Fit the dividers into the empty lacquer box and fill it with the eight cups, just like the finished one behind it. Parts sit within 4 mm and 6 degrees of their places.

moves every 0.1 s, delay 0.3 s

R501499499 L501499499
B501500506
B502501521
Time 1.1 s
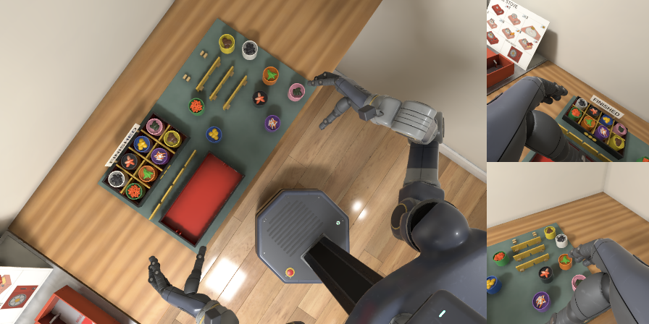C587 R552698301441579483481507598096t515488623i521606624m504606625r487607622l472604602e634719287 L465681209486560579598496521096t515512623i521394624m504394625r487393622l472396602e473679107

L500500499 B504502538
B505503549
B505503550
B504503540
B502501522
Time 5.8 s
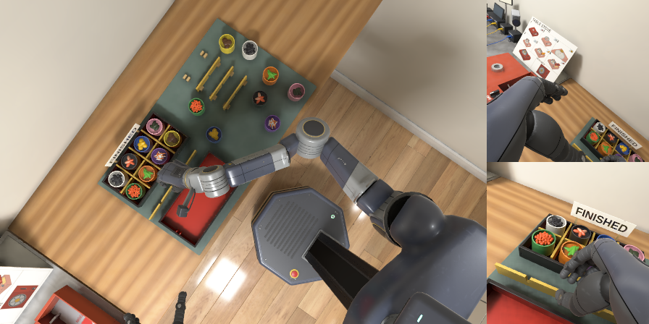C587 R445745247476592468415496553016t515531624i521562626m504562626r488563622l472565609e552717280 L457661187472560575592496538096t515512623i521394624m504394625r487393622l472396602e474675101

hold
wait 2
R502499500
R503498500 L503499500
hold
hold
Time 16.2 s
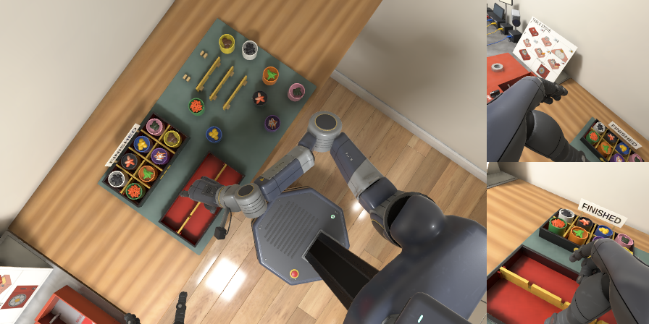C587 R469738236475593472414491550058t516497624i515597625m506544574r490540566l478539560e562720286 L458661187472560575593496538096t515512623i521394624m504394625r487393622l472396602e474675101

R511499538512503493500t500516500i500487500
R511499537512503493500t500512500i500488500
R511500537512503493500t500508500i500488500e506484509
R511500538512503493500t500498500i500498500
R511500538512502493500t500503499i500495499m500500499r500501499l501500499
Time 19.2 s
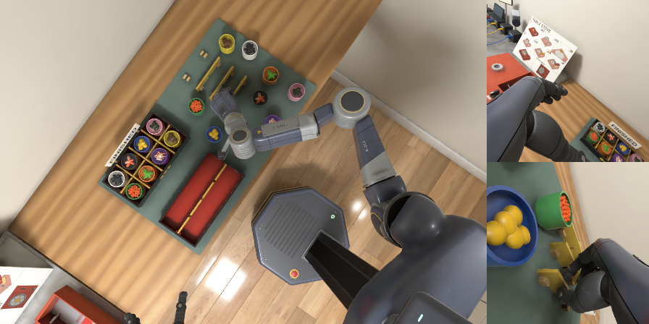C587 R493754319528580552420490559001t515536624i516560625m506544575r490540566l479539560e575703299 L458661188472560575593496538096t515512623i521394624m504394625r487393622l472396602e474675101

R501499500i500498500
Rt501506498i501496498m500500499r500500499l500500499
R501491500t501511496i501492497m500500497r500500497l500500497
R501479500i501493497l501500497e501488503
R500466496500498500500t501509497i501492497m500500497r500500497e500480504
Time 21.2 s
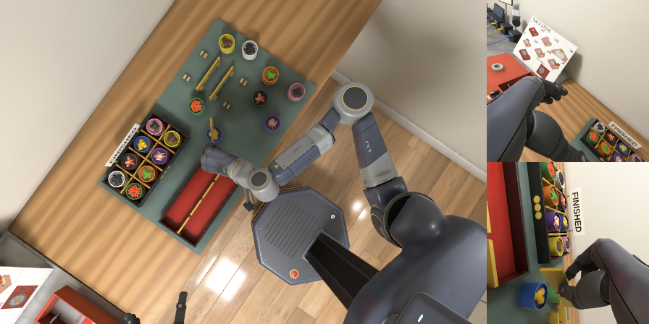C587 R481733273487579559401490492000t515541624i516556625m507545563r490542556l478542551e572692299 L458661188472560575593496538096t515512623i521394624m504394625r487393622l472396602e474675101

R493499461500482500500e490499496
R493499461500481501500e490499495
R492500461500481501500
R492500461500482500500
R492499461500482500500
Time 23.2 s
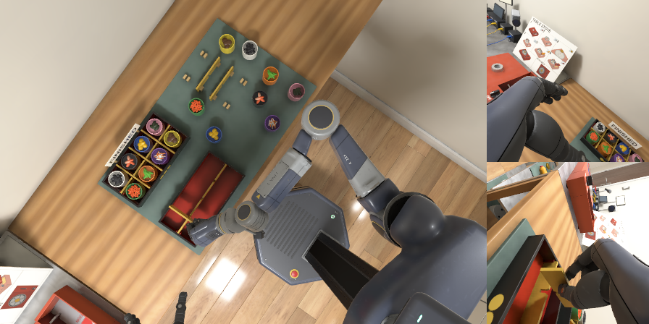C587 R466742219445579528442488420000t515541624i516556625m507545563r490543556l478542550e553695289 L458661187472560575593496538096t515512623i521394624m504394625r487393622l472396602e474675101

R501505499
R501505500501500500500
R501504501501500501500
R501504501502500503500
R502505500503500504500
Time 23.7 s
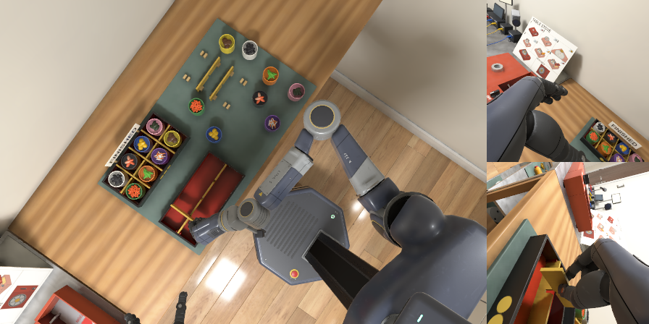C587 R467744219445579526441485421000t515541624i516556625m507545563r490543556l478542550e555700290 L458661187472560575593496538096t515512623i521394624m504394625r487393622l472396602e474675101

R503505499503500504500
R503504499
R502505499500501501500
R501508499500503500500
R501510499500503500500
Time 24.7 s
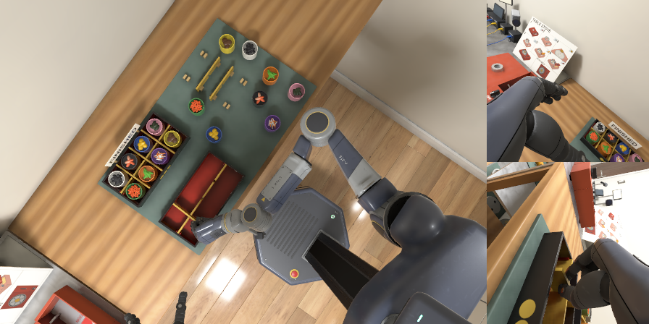C587 R467751218442575532438485423000t515541624i516556625m507545563r490543556l478542550e556710287 L458661187472560575593496538096t515512623i521394624m504394625r487393622l472396602e474675101

hold
R501488500
R501477500e494480503
R501472500
R502475500
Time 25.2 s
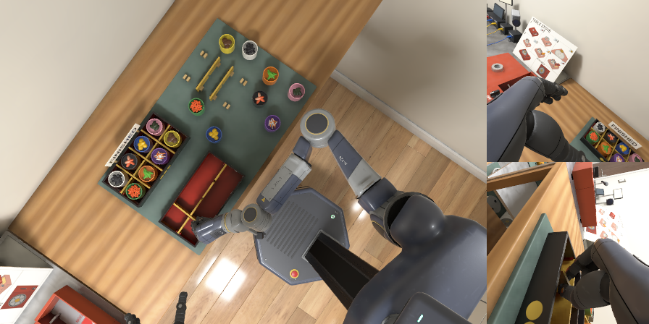C587 R467753218442575532438485423000t515541624i516556625m507545563r490543556l478542550e556712287 L458661187472560575593496538096t515512623i521394624m504394625r487393622l472396602e474675101

R502485500
R501494500
hold
hold
R501500502498498497500
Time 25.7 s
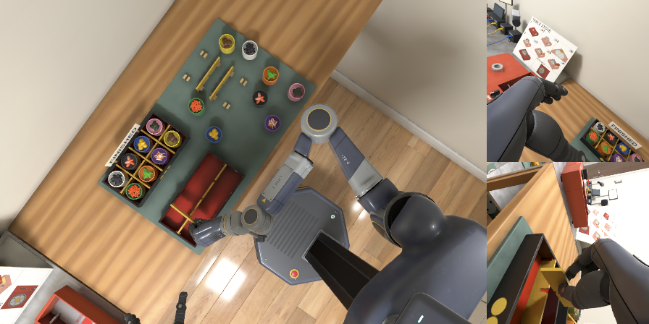C587 R467742218442575532438485423000t515541624i516556625m507545563r490543556l478542550e554703288 L458661187472560575593496538096t515512623i521394624m504394625r487393622l472396602e474675101

R501500503496495494500
R501501502
R501503500
R502506499
R501506500
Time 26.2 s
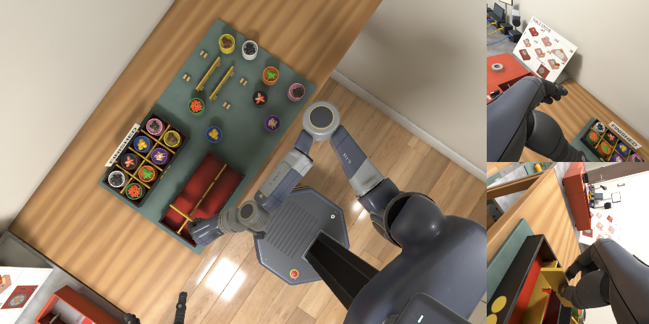C587 R466742219445579527440486421000t515541624i516556625m507545563r490543556l478542550e555700289 L458661187472560575593496538096t515512623i521394624m504394625r487393622l472396602e474675101

R501504501500500501500
R501503501501500502500
R502504500502500503500
R502505499503500504500
R503504499503500504500
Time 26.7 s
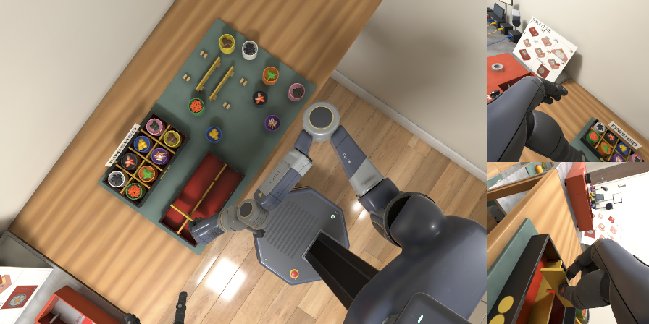C587 R466745219444579527441485421000t515541624i516556625m507545563r490543556l478542550e555701289 L458661187472560575593496538096t515512623i521394624m504394625r487393622l472396602e474675101

R503504499
R502506499500501501500
R501509499500503500500
R500510499500504500500t501507498
R500509499500503500500
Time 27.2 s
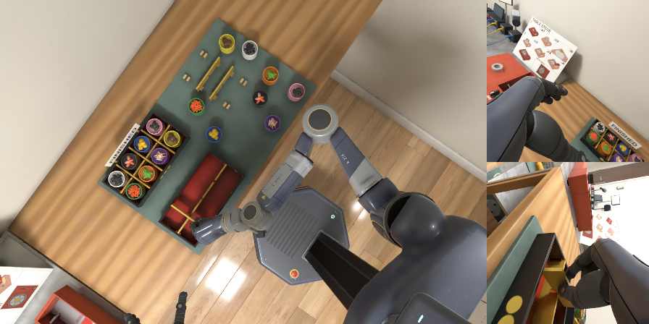C587 R467747219441574530441485420000t515541624i516556625m507545563r490543556l478542550e556706289 L458661187472560575593496538096t515512623i521394624m504394625r487393622l472396602e474675101

R501508500
R501507501
Re500499500
hold
hold
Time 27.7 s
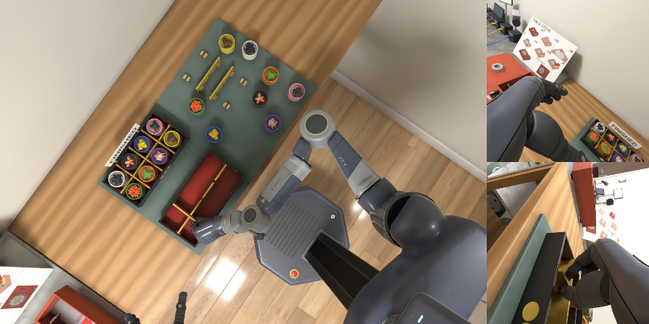C587 R467753218442575533438486423000t515540624i516556625m507545563r490543556l478542550e556712286 L458661187472560575593496538096t515512623i521394624m504394625r487393622l472396602e474675101

hold
R502488500
R502477500
R501472500
R501475500
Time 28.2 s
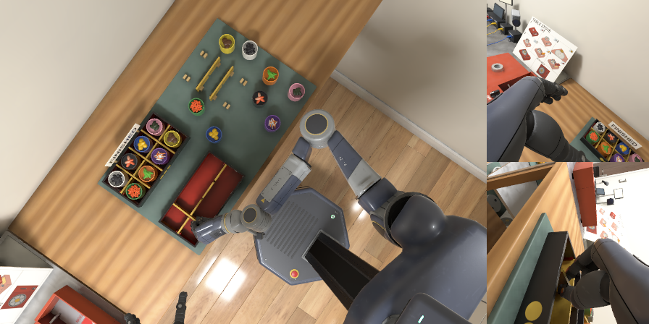C587 R466753218442575533438486423000t515540624i516556625m507545563r490543556l478542550e556712286 L458661187472560575593496538096t515512623i521394624m504394625r487393622l472396602e474675101

R501485500
hold
R501498500
hold
hold
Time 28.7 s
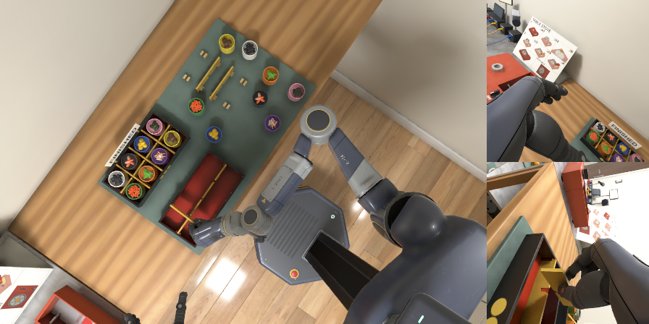C587 R466742218442575533438486423000t515540624i516556625m507545563r490543556l478542550e554705288 L458661187472560575593496538096t515512623i521394624m504394625r487393622l472396602e474675101

R502500501499499497500
R501500502499497495500e498483504
R501501502
R501504501
R502505500
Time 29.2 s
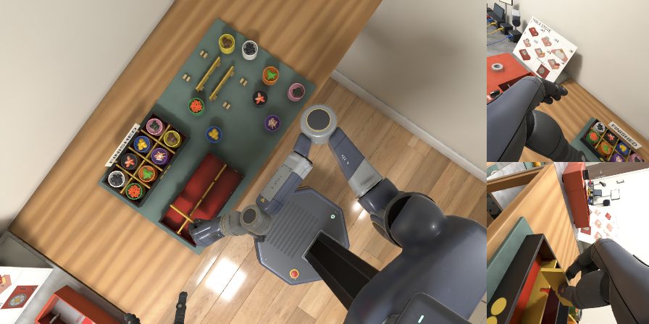C587 R467742218444577532438487423000t515540624i516556625m507545563r490543556l478542550e554704288 L458661187472560575593496538096t515512623i521394624m504394625r487393622l472396602e474675101

R502505500
R501505501
R500504501501500501500
R501504500502500503500
R503505499503500504500
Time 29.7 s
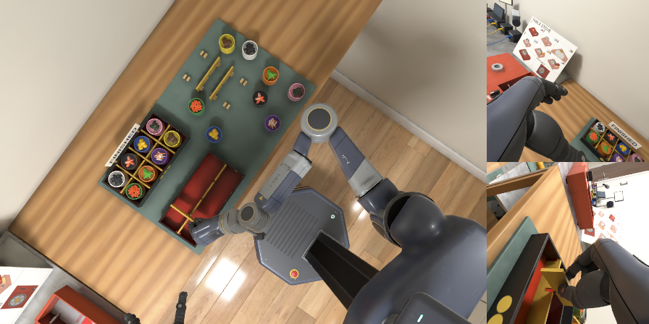C587 R467744219445577531439488422000t515540624i516556625m507545563r490543556l478542550e554702289 L458661187472560575593496538096t515512623i521394624m504394625r487393622l472396602e474675101

R503504499502500504500
R503504499501500503500
R502506499501501501500
R501509499500503500500
R500510499500504500500
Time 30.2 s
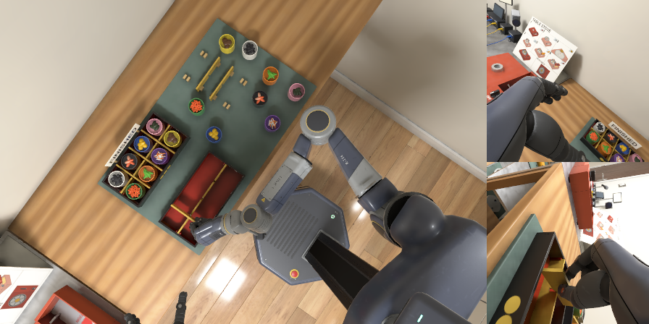C587 R467747219441573533440487421000t515540624i516556625m507545563r490543556l478542550e555706288 L458661187472560575593496538096t515512623i521394624m504394625r487393622l472396602e474675101

R500509500500503500500
R501508500
R501507500
hold
hold
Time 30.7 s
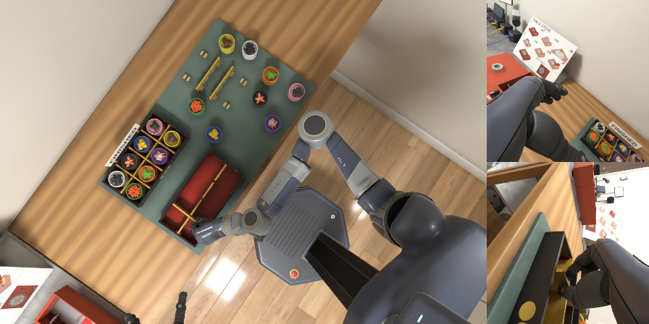C587 R466752218442573536436487424000t515540624i516556625m507545563r490543556l478542550e555712286 L458661187472560575593496538096t515512623i521394624m504394625r487393622l472396602e474675101

R502500500
Rt502508497
Rt502506498i501494498
R501499500t501502499i501498499
R501498500t500499500i500501500
Rt500498500i500502500
R501496500t500497500i499503500
R502487501500501500500t500496500i499504500
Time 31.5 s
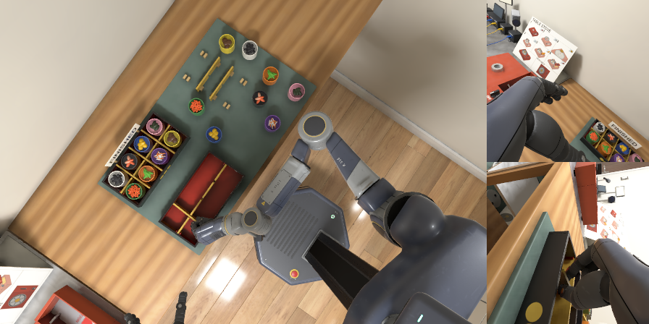C587 R466753218442573536436487424000t515540624i516556625m507545563r490543556l478542550e555713285 L458661187472560575593496538096t515512623i521394624m504394625r487393622l472396602e474675101

R502478504500502500500t500491500i499507500m500498503r500498504l500498504e496483504
R503473516499507500500m500499504r500499504l501497504
R504472530499512500500m500499507r500498507l500499504
R505482539499515499500m500500504l500500502
R506492543499517499500t501499500r500500504l500500502e514498510
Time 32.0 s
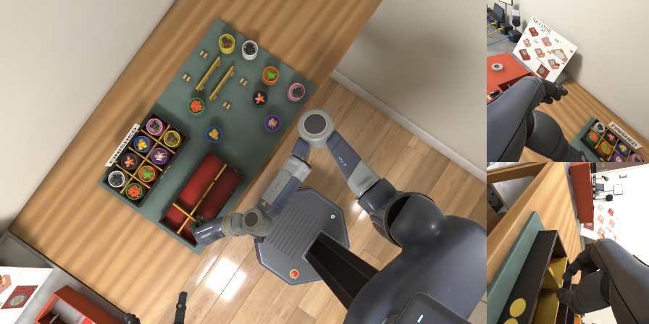C587 R467746220443573537434487426006t514532624i515563625m507544565r490541558l478541553e554710286 L458661187472560575593496538096t515512623i521394624m504394625r487393622l472396602e474675101

R506497544499518500500m500500502r500500502e515501509
R506498545499518500500r500500502l500500502e514502507
R505499545499518499500m500500502e513503506
R505500545499518499500m499500502l501500502e511502505
R505500544499518500500m499500502r500500501e511502505
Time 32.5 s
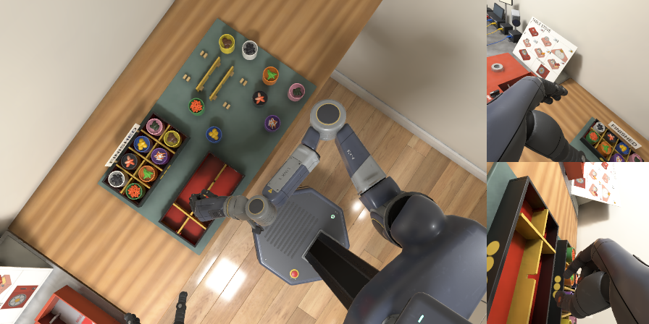C587 R470740242457575551415486449011t515529624i515565625m507544570r490540564l478540556e561707291 L458661188472560575593496538096t515512623i521394624m504394625r487393622l472396602e474675101

R506499545499518500500m500500502e509502503
R506499545499518499500m500500502l500499501e508501503
R505499545499518499500e506499503
R505499545500518500500e505500502
R505499545500518500500e504499502
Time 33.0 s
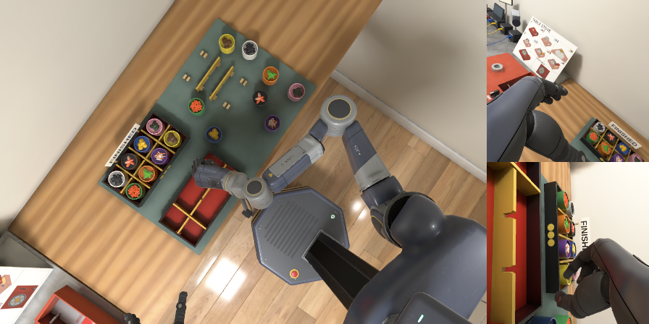C587 R474740267478577560403487481010t515529624i515565625m506543573r490540566l479540559e568708294 L458661188472560575593496538096t515512623i521394624m504394625r487393622l472396602e474675101

R505499545499518500500e503498502
R505499545499518499500e501498501
R505499545499518499500e499499500
R505499545499518500500e497497500
R505500545499518500500e496496500
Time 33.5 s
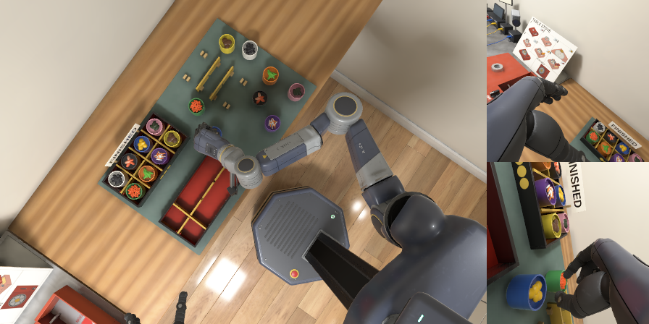C587 R477740292499578562402487515010t515529624i515565625m506543574r490540566l478539559e571708296 L458661188472560575593496538096t515512623i521394624m504394625r487393622l472396602e474675101

R505502545499517500500e494496499
R505507543500517500500
R505514539500515500500
R504520526500510499500
R502520513500505500500
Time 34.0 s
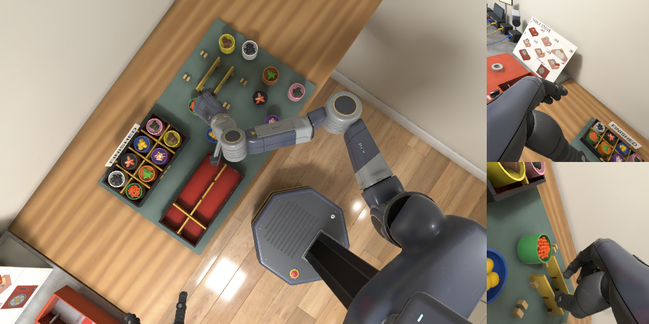C587 R481741317521580557412489547010t515529624i515565625m506543574r490540566l478539559e570706296 L458661188472560575593496538096t515512623i521394624m504394625r487393622l472396602e474675101

R501513503
hold
hold
R501499500
R501500500t500504500i500497500
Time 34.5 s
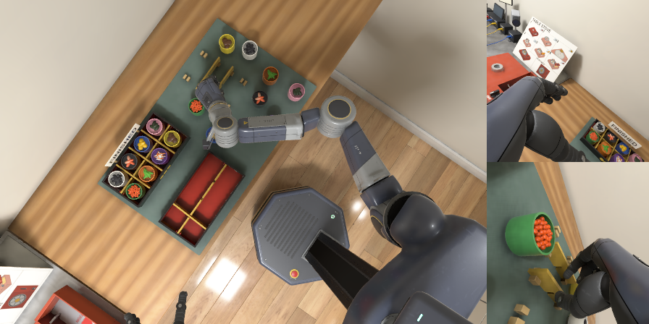C587 R482750326528580553419490558010t515529624i515565625m506543574r490540566l478539559e567709294 L458661188472560575593496538096t515512623i521394624m504394625r487393622l472396602e474675101

R501505500
R501511500t500504500i500496500
R501511500t500504500i500496500
R501508500t499504500i500496500
R501504500t500504500i501496500
Rt500504500i501496500
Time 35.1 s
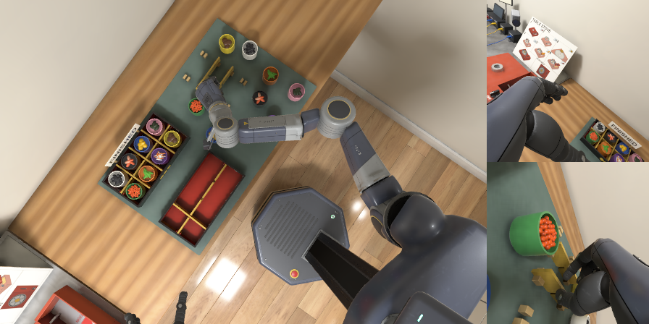C587 R482752327528580553419490558005t515532624i515562625m506543574r490540566l478539559e568710294 L458661188472560575593496538096t515512623i521394624m504394625r487393622l472396602e474675101

Rt500504500i500496500
Rt500504500i500496500
Rt500499500
R501497500t501504499i501496499m500500499r500500499
R501487500t501509497i501493497m500500497r500500497l501501498e497491502
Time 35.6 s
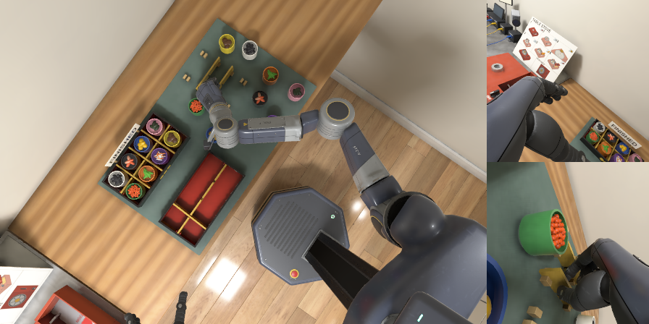C587 R482754327528580553419490558000t515538624i516557625m506543574r490540566l478539559e568712293 L458661188472560575593496538096t515512623i521394624m504394625r487393622l472396602e474675101

R501475498e498486504
R501465490500496500500t500510497i501492497m500500497r500500497l501501497e501484506
R501462480500491500500m500500497r500500497
R501472470500486500500m500500497r500500497l500500498
R501486463500483500500t501508497m500500497r500500497l500500498
